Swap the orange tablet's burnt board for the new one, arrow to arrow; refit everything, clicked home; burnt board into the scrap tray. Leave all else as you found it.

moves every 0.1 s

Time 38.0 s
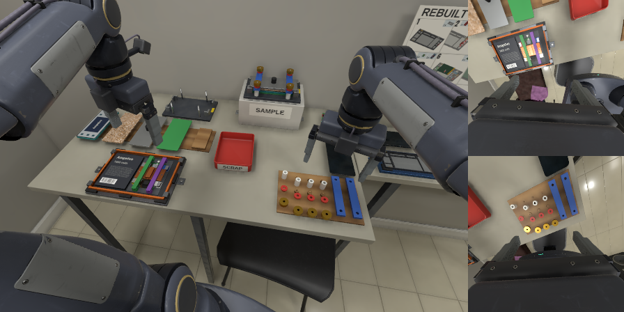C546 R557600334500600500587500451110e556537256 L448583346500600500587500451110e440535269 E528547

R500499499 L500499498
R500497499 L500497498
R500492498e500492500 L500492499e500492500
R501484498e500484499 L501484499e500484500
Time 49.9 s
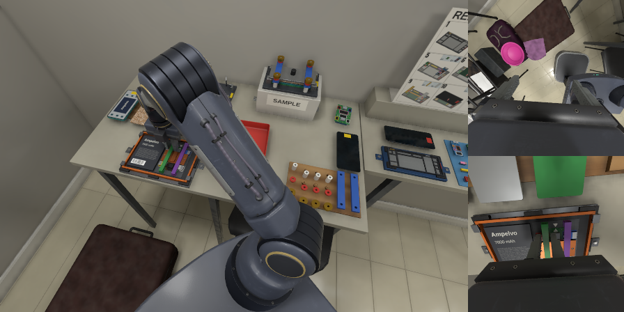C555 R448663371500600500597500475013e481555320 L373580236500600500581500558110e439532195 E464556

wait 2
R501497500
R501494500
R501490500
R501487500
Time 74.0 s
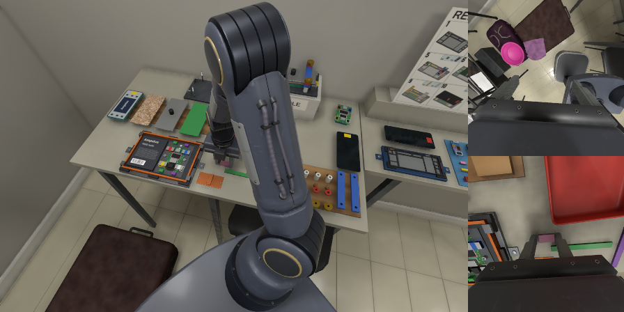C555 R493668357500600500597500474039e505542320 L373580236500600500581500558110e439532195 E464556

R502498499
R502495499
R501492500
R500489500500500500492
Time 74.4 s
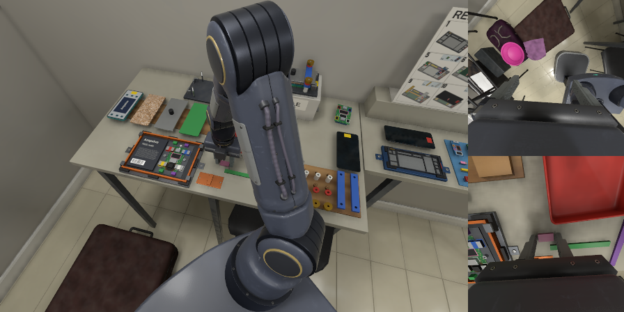C555 R494667357500600500597500474039e506541319 L373580236500600500581500558110e439532195 E464556

R497481500
R491475499
R476477499
R461485500
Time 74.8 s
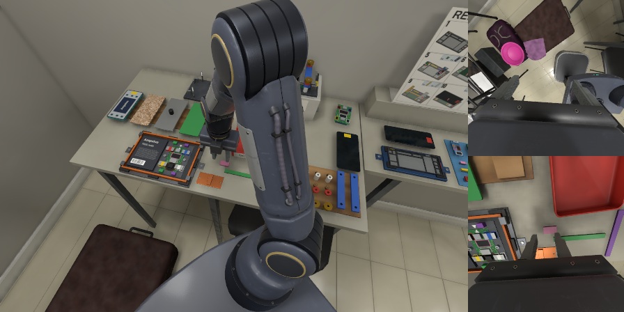C555 R491659357500600500597500474035e507538313 L373580236500600500581500558110e439532195 E464556

R452493501
R451498501e468510495
R450500500
R451500500
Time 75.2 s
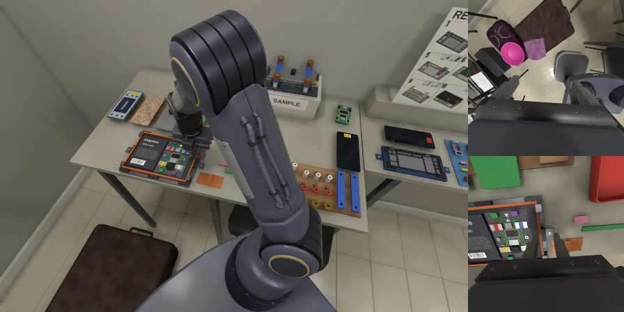C555 R469657358500600500597500474031e495541311 L373580236500600500581500558110e439532195 E464556

R452502500
R456506500
R470512500
R485514500
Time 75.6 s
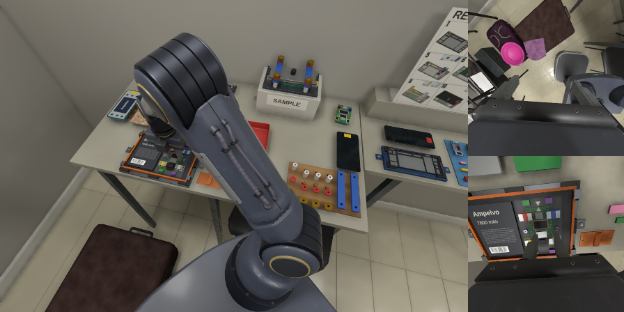C555 R452659358501600500597499474031e484547311 L373580236500600500581500558110e439532195 E464556

R495510500
hold
hold
hold
R502500500
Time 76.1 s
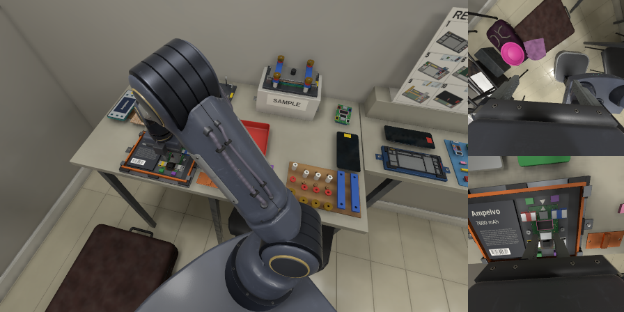C555 R450662359500600500597500474031e482549312 L373580236500600500581500558110e439532195 E464556

hold
R502500500
R502500500
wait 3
R501502500
R500505500
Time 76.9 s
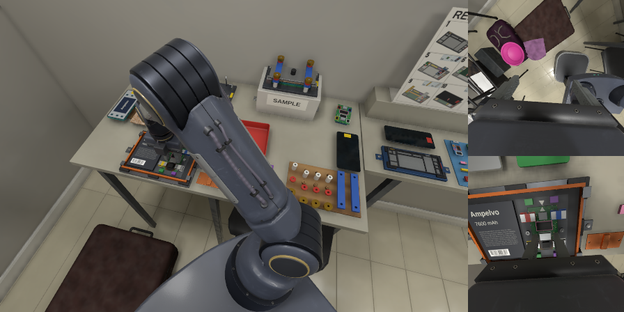C555 R450663359500600500597500474031e482549312 L373580236500600500581500558110e439532195 E464556

R500506500
R501505499
R501503499
R501502499
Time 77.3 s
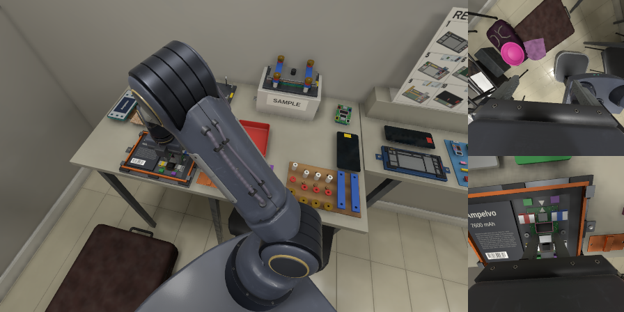C555 R450665359500600500597500474031e481550313 L373580236500600500581500558110e439532195 E464556

hold
R501501500500499501469
hold
R501501500500500500500
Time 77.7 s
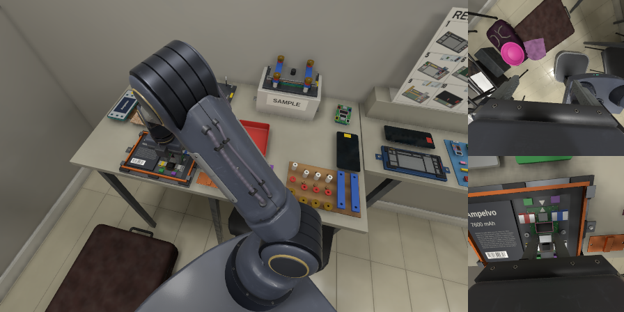C555 R450665359500600500597500475031e481550313 L373580236500600500581500558110e439532195 E464556

hold
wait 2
R501500500
R501498500
R501495500
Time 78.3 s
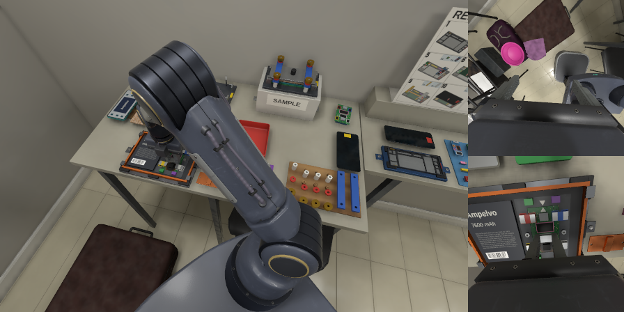C555 R450665359500600500597500474023e481550313 L373580236500600500581500558110e439532195 E464556

R501492500
R501488499
R501485499
R503488499
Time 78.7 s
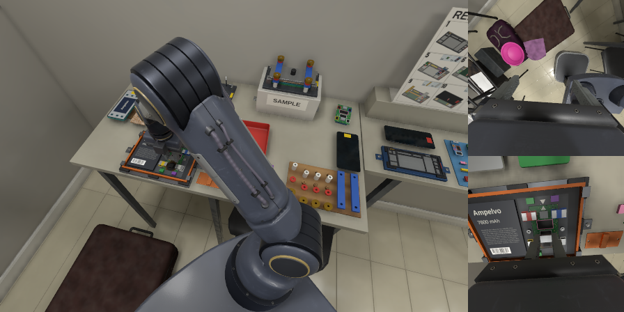C555 R450661359500600500597500475023e483549312 L373580236500600500581500558110e439532195 E464556

R511489498
R521487496
R534490493
R543496492
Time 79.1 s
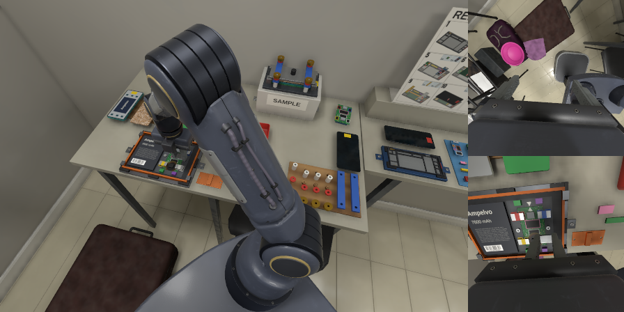C555 R460657357500600500597500475023e489544310 L373580236500600500581500558110e439532195 E464556

R549499491
R550501491
R547505491
R543510492
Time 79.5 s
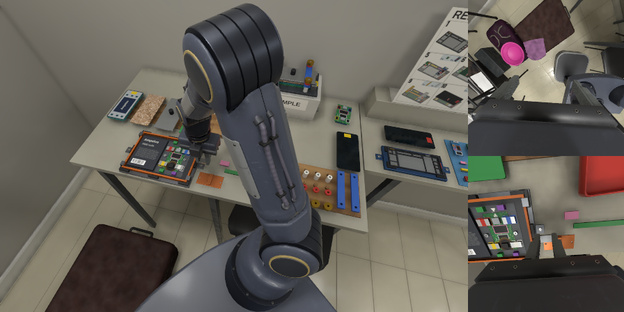C555 R479658353500600500597500474023e501538310 L373580236500600500581500558110e439532195 E464556

R530518494
R515523496
R505520498
R502514499
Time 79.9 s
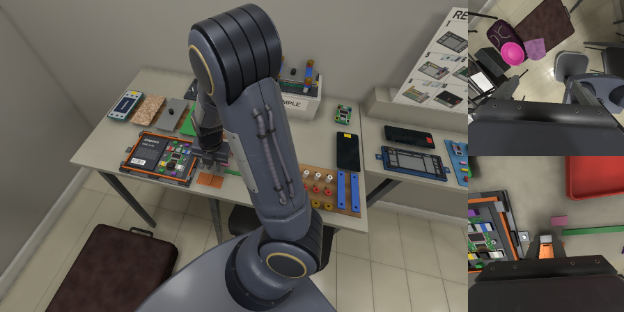C555 R485666352500600500597500474023e501540314 L373580236500600500581500558110e439532195 E464556

R501509500
R501505500
R501502500
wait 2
R500501500500500501510
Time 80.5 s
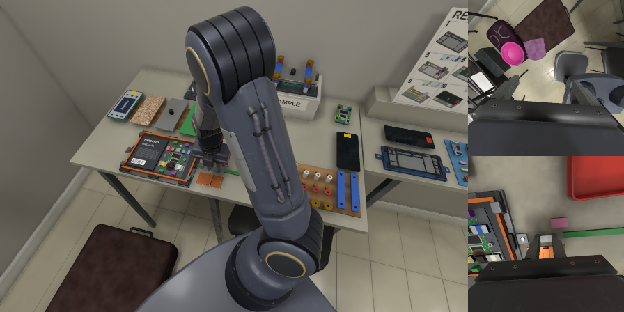C555 R485668352500600500597500474023e500541316 L373580236500600500581500558110e439532195 E464556

R500501500500500501508
hold
hold
R502501499
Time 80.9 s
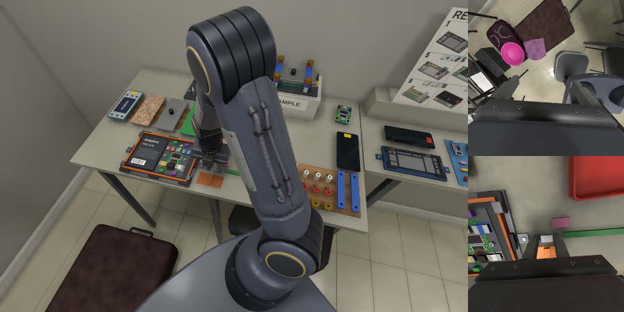C555 R485668352500600500597500475031e500541316 L373580236500600500581500558110e439532195 E464556

R502498499
R502495499
R501492500
R500489500500500500490
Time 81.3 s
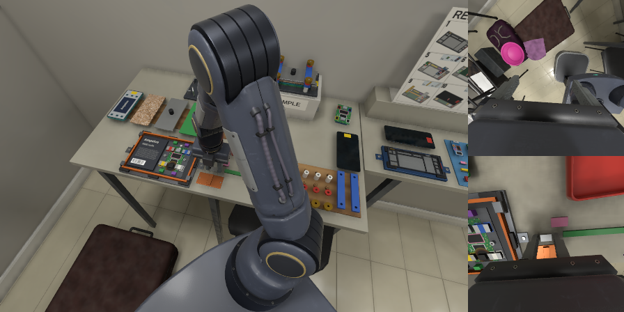C555 R485667352500600500597500474031e501540315 L373580236500600500581500558110e439532195 E464556

R496480500
R491473500500498500500
R486477500500487500500
R481488501500474500500
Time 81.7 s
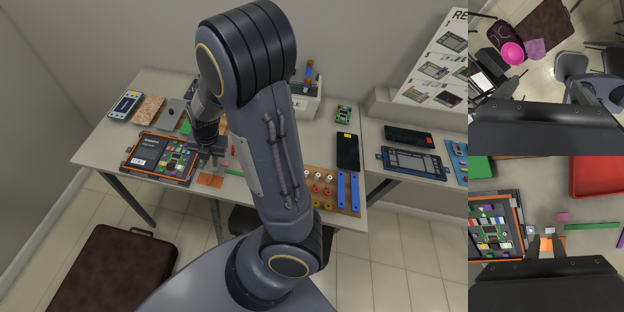C555 R481658352500600500598500481021e504537310 L373580236500600500581500558110e439532195 E464556

R474495502500466500500
R468498503500463500500e489506506
R465499503500461500500
R464500502500462501500
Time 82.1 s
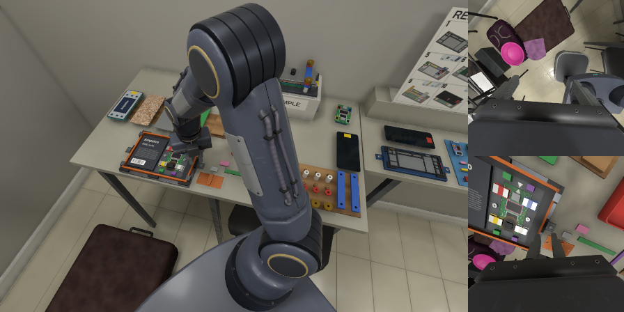C555 R469657353500600500595500531021e501539313 L373580236500600500581500558110e439532195 E464556

R464500502500461501500
R464500502501461501500
R465499503501462500500
R466499503500463500500
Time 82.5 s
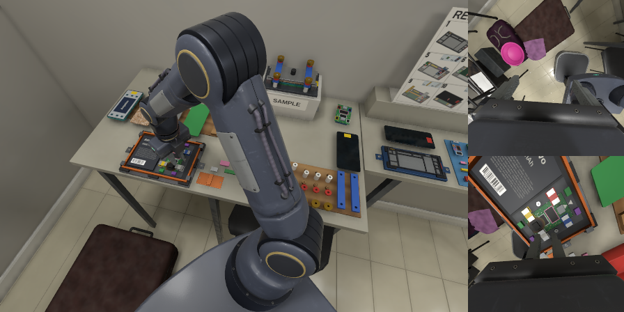C555 R456657354500600500569500572021e496544317 L373580236500600500581500558110e439532195 E464556

R471501503500464500500
R477505501500467501500
R484511500500480501500
R488515501
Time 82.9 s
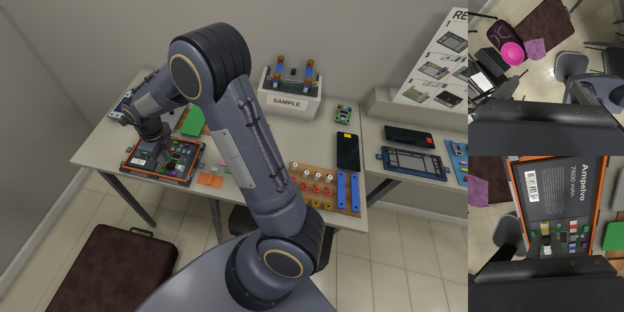C555 R444659356500600499526501597021e492549322 L373580236500600500581500558110e439532195 E464556

R494511501
R499505500
hold
R501499499
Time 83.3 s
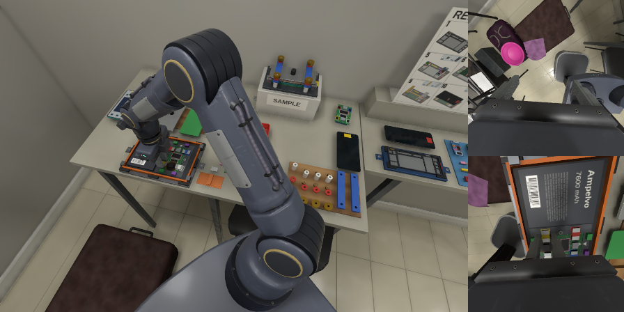C555 R442662356500600499525501597021e490551323 L373580236500600500581500558110e439532195 E464556

hold
hold
R500499500
R500498499
hold
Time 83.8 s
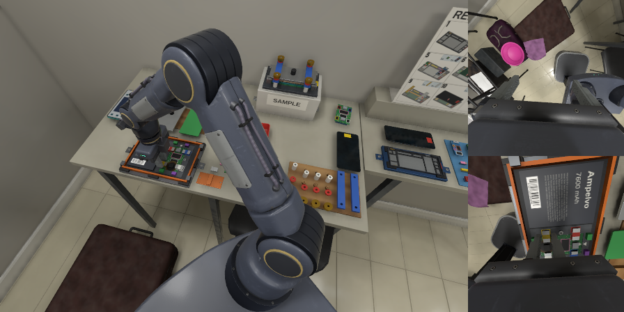C555 R441662356500600500526501597021e490551323 L373580236500600500581500558110e439532195 E464556

hold
hold
R501503501
R502506501
R502507500
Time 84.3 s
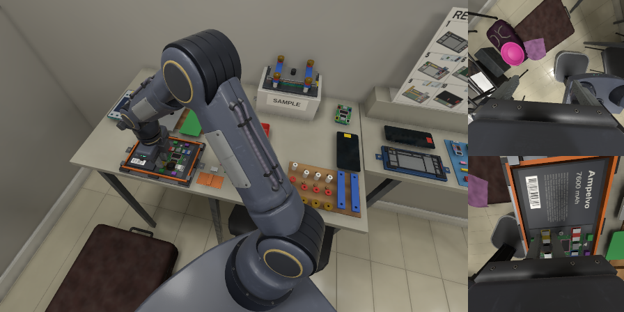C555 R441663356500600499526501597021e489551324 L373580236500600500581500558110e439532195 E464556

R501505500
R501503500
R501501500
hold
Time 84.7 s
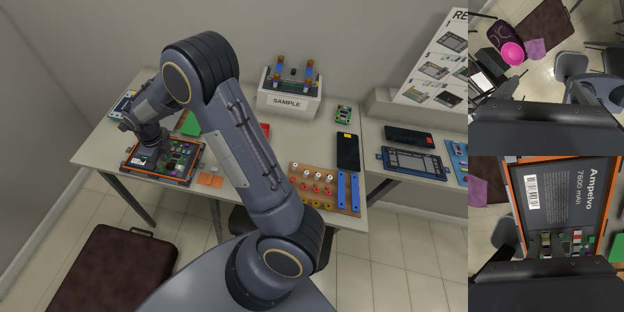C555 R442665356500600500526501597021e489552324 L373580236500600500581500558110e439532195 E464556

R501500499500500500479
hold
hold
hold
hold
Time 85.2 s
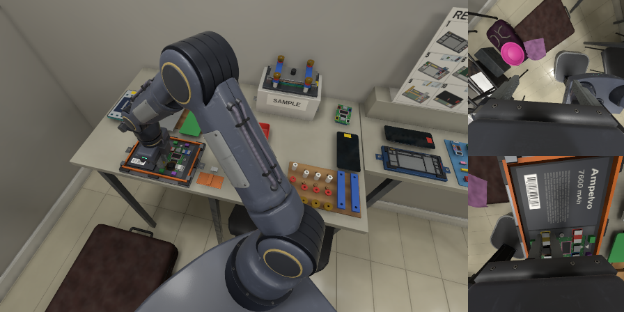C555 R442665356500600499526501597015e489552324 L373580236500600500581500558110e439532195 E464556

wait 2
R501497500
R501494500
R501490500
R501487500
R501487499
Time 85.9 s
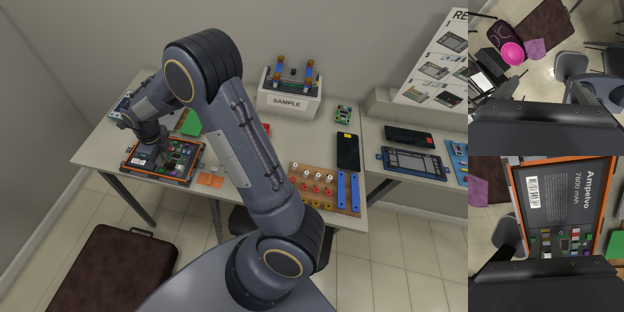C555 R442662356500600500526501597015e490551323 L373580236500600500581500558110e439532195 E464556

R499491500
R489488502
R476486504
R462491505
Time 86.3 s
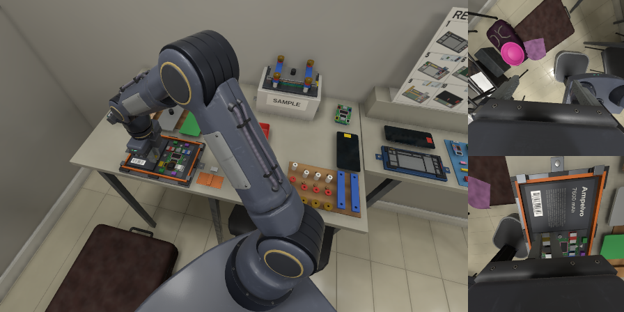C555 R435657357500600499526501597015e489551323 L373580236500600500581500558110e439532195 E464556

R453496507
R448500508
R447500508
R448503508
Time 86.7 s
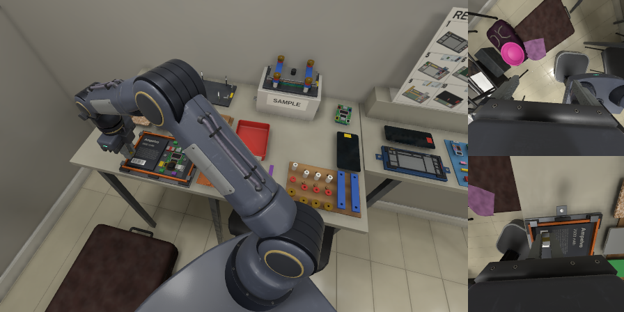C555 R414657361501600499526501597015e476563324 L373580236500600500581500558110e439532195 E464556

R452506508
R464517506
R482525504
R494522502
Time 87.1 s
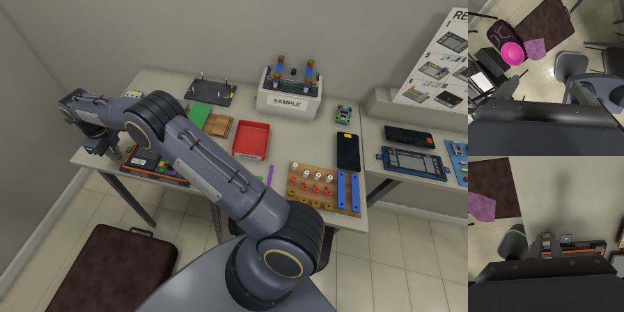C555 R401665363500600499526501597015e465580325 L373580236500600500581500558110e440532195 E464556

R499514501
R501508500
R502505500
R501502500
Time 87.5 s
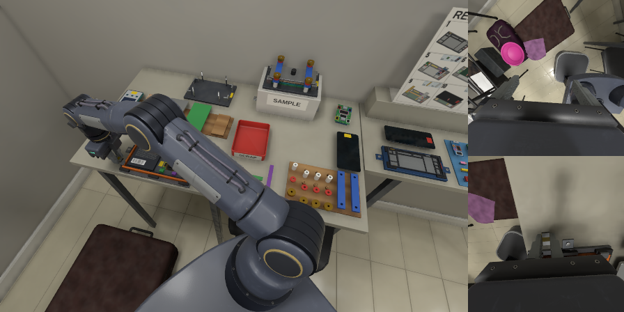C555 R401668363500600500526500597015e464582326 L373580236500600500581500558110e440532195 E464556

hold
R501500500
hold
R501500500500500500510
R501500500500500500505
hold
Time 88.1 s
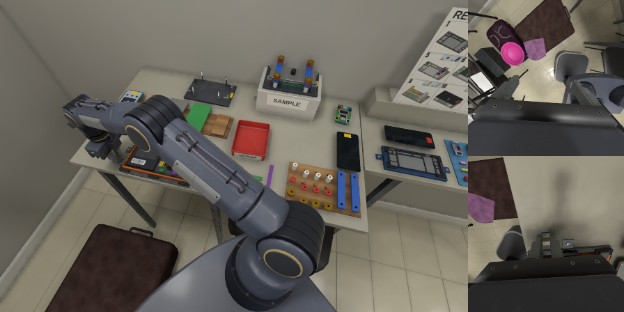C555 R401668363500600500526500597015e464583326 L373580236500600500581500558110e439532195 E464556

hold
hold
hold
hold
R501497499
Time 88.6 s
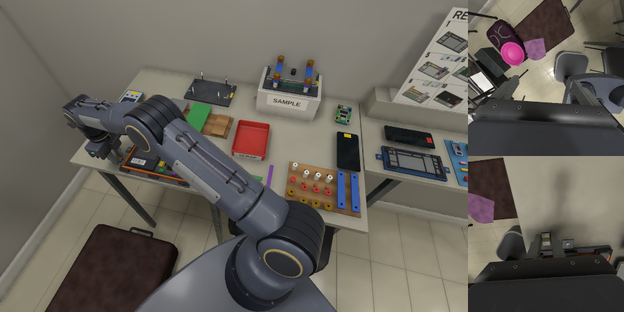C555 R400668363500600500526500597020e464583326 L373580236500600500581500558110e439532195 E464556

R501494499
R501491500
R502489500
R506481501
